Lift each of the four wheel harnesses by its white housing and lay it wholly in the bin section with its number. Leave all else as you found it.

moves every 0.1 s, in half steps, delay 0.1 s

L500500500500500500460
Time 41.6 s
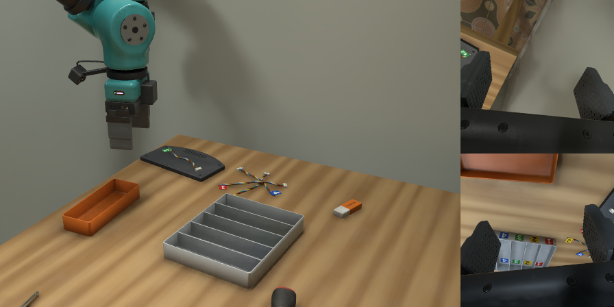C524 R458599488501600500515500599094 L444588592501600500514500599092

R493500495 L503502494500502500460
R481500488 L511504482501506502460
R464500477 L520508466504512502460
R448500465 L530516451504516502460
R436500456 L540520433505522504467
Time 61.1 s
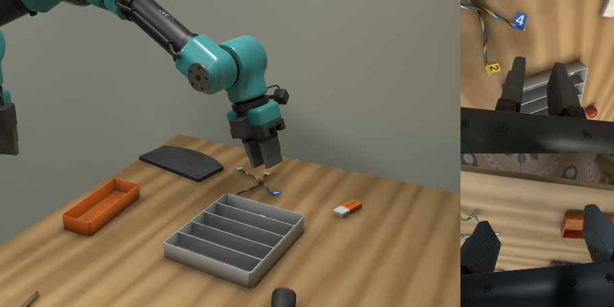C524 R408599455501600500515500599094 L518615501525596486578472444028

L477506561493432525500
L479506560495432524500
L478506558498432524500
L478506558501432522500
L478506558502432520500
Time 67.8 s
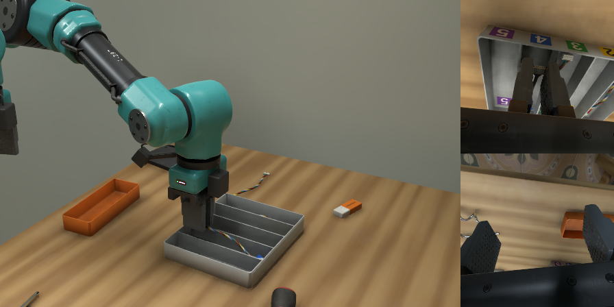C524 R408599455501600500515500599094 L490625455500600500550500587013

L500526500
L500522500
L500516500500500500510
L500508500500500500503
L500502500
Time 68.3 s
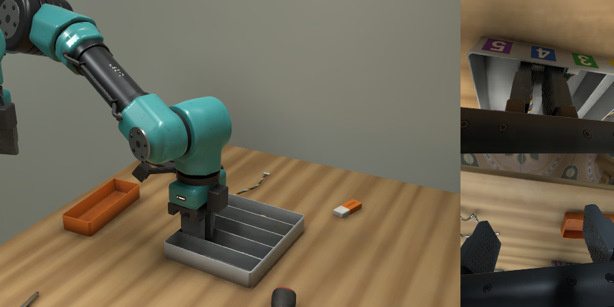C524 R408599455501600500515500599094 L490630455500600500550500587016

hold
hold
hold
hold
L500502500500500500496
hold
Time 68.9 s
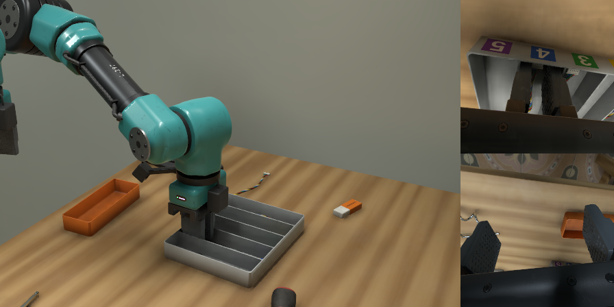C524 R408599455501600500515500599094 L490630455500600500550500587012

hold
hold
L500492500
L500478500
L500460500
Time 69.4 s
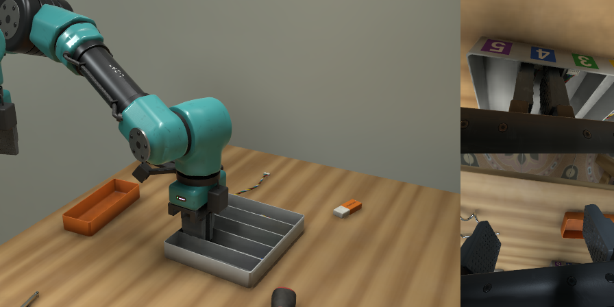C524 R408599455501600500515500599094 L490628455500600500550500587012

L501442502500502500500
L513438523500516500516
L529452559500542500500
L541476585500560500500
L545492592500566500500
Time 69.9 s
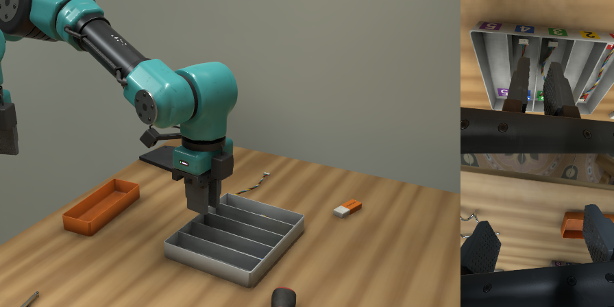C524 R408599455501600500515500599094 L494615464500600500567500574027

L547502595500568500500
L547504600500568500500
L546506598500570500500
L547504595500570500500
L548504597500570500500
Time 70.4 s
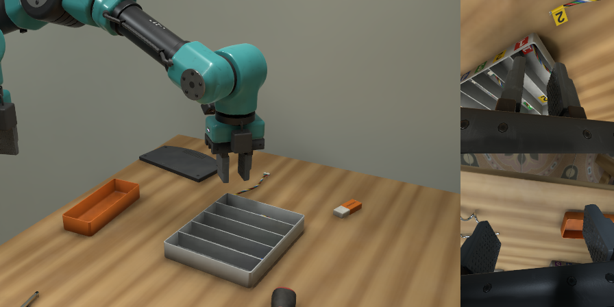C524 R408599455501600500515500599094 L508616493500600500599500511028

L545506596500568500500
L542506591500564500500
L541506585500560500500
L536510572500552500500
L528514558500542500500
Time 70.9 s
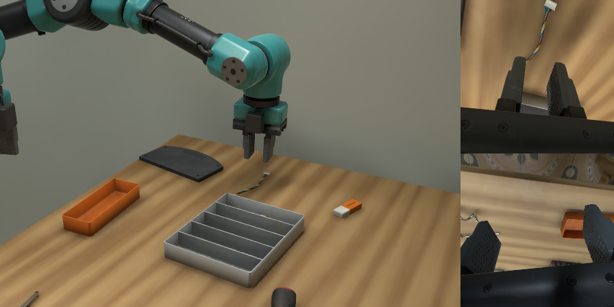C524 R408599455501600500515500599094 L520618517500600500589500454028

L520516539499530498500
L511518524499516498500
L504516511500508500500
L502508503
hold
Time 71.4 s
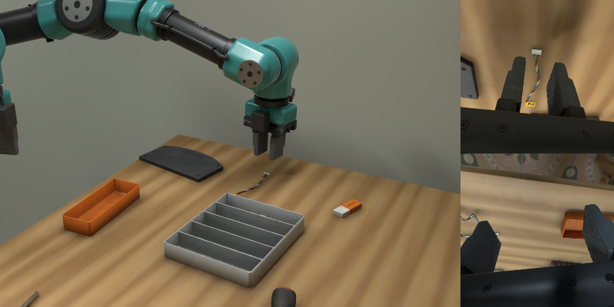C524 R408599455501600500515500599094 L523622524500600500580500440028

hold
hold
L498508497500496500500
L495518496500494500500
L495530496500494500500
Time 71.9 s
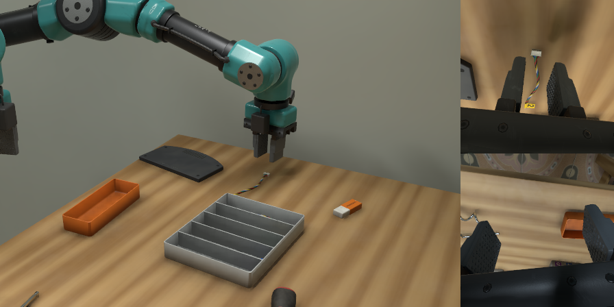C524 R408599455501600500515500599094 L522623523500600500582500442028

L495536496500492500500
L495534496
L496526498500498500500
L500520500
L500514500
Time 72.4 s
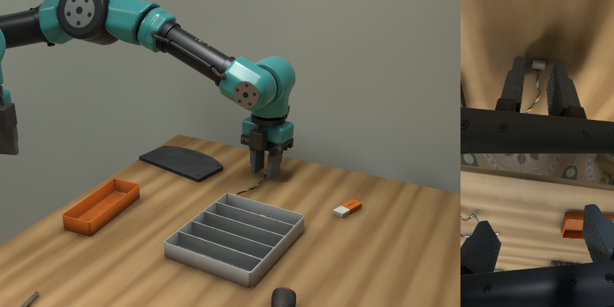C524 R408599455501600500515500599094 L522632522500600500584500446028

L500506500
hold
L500500500500500500472
hold
hold
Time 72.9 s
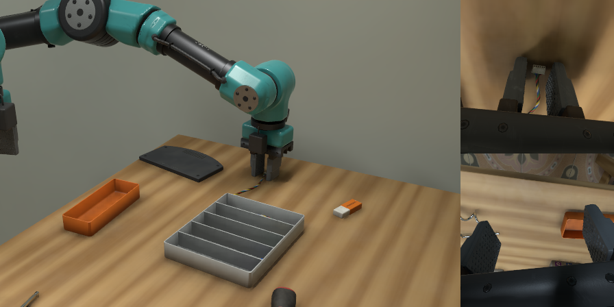C524 R408599455501600500515500599094 L521632522500600500584500446016

hold
hold
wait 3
L500490500
L500478500
L502462499
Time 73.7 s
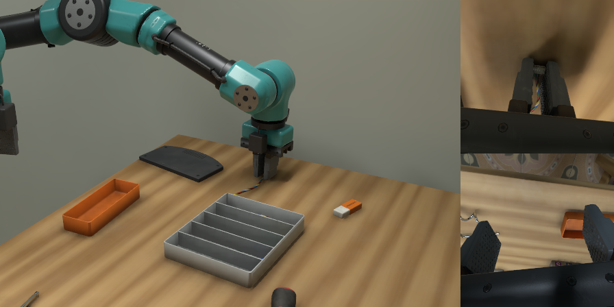C524 R408599455501600500515500599094 L521630522500600500584500446013

L501446497500498500500
L497428490500490500500
L491422480501480502500
L482440460501462502500
L473464440500444500500
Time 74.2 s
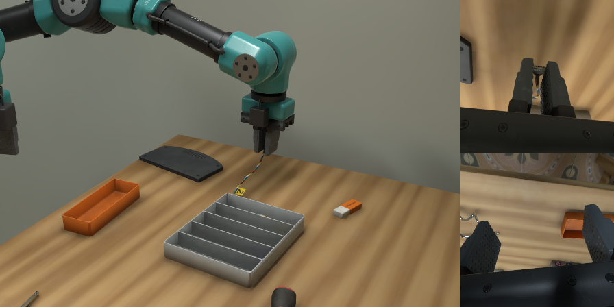C524 R408599455501600500515500599094 L520614519500600500590500456013

L468486428502434499500
L468496428500434500500
L469502430501434502500
L469502430501432502500
L468504428500434500500
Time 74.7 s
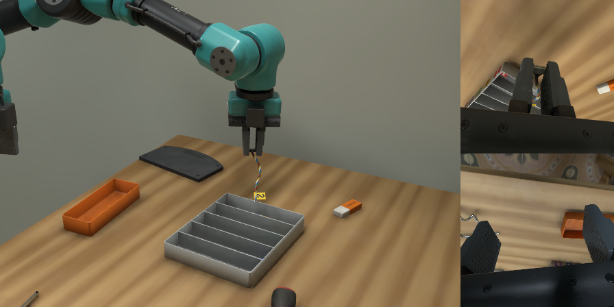C524 R408599455501600500515500599094 L511611497499600500597500523013

L468502431500434500500
L469502433500438500500
L472502438500442500500
L477502447500450500500
L481502454500456500500
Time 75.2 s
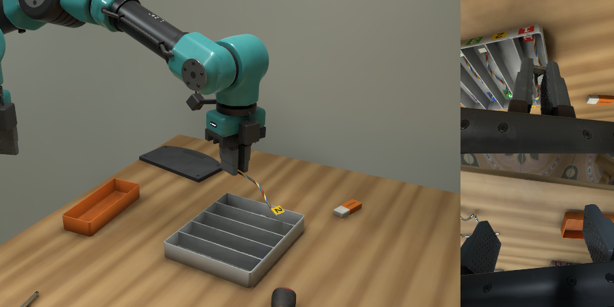C524 R408599455501600500515500599094 L504612481500600500572500569013

L484504463500464500500
L488504470500472500500
L493504479500480500500
L495504487500488500500
L497502495500494500500
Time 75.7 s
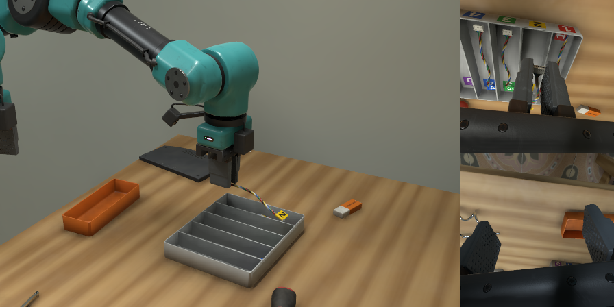C524 R408599455501600500515500599094 L500613472500600500550500587013

hold
L500500500
hold
L500502500
L500514500
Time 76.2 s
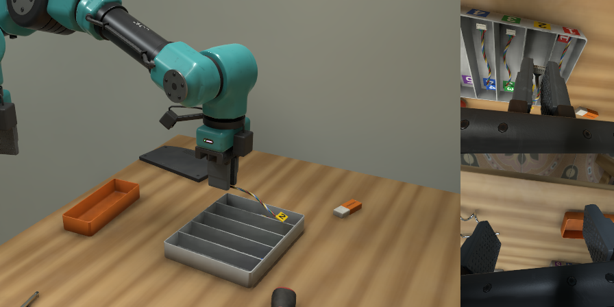C524 R408599455501600500515500599094 L500613472500600500549500587013

L501528502
L501540502
L501546502
L500544500
L500534500
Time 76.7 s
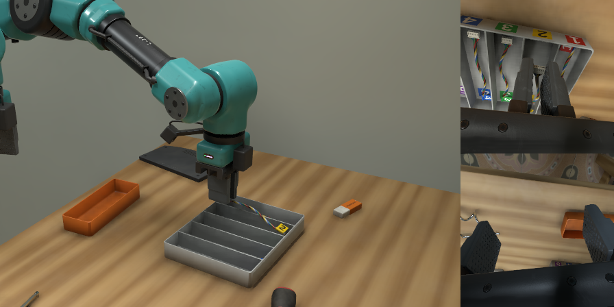C524 R408599455501600500515500599094 L500622472500600500549500587013

L500526500
L500526500
L500522500
L500518500500500500510
L500510500500500500503
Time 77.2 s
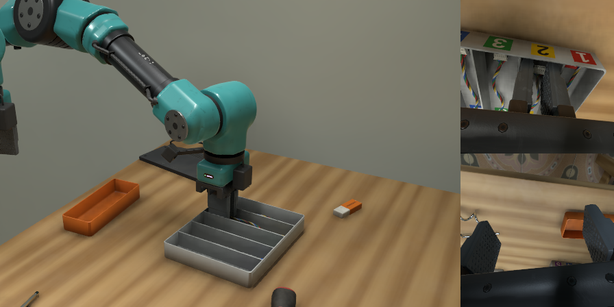C524 R408599455501600500515500599094 L500630472500600500549500587013

hold
hold
hold
hold
L500500500500500500496
hold
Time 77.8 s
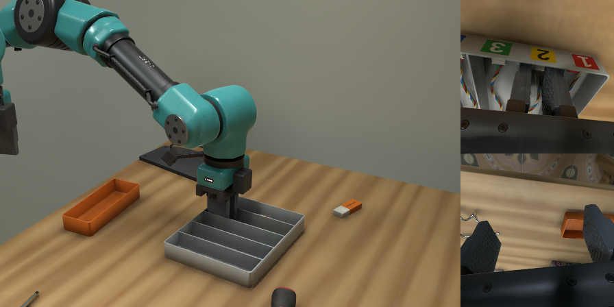C524 R408599455501600500515500599094 L500630472500600500549500587012

hold
hold
L500492500
L500478500
L500456500
L498434501
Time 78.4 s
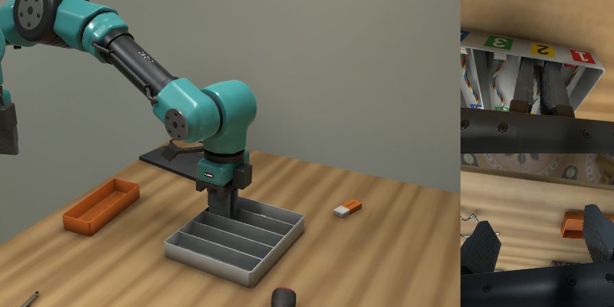C524 R408599455501600500515500599094 L500623472500600500549500587012

L484420509500500500540
L465416520500500500540
L456422527500500500540
L453438527500500500537
L462460522
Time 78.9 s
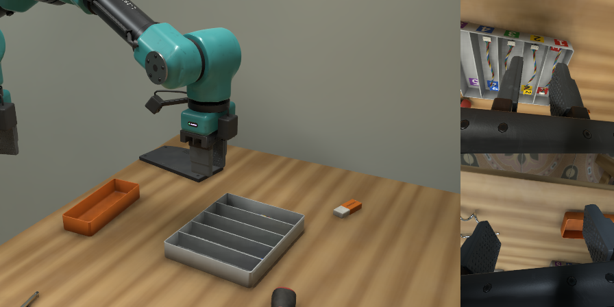C524 R408599455501600500515500599094 L491605478500600500549500587041

L474476515
L485488511
hold
L500498500
hold
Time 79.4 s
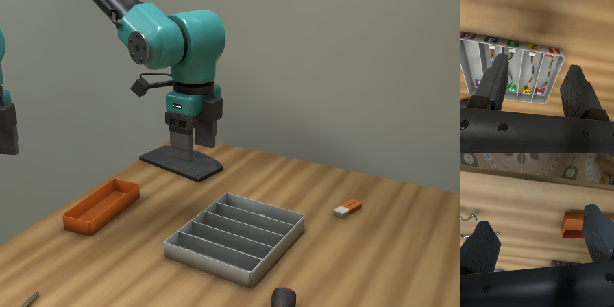C524 R408599455501600500515500599094 L487601480500600500549500587060

hold
L500500500
hold
hold
hold
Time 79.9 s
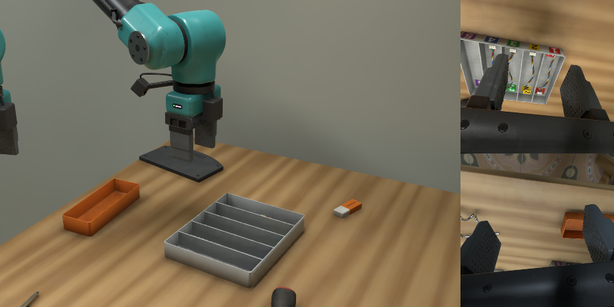C524 R408599455501600500515500599094 L487601480500600500549500587060

hold
hold
hold
hold
hold
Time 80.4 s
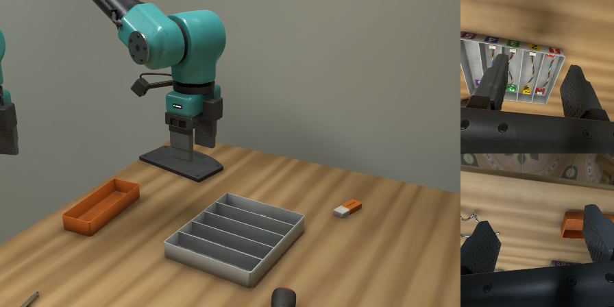C524 R408599455501600500515500599094 L487601480500600500549500587060

done
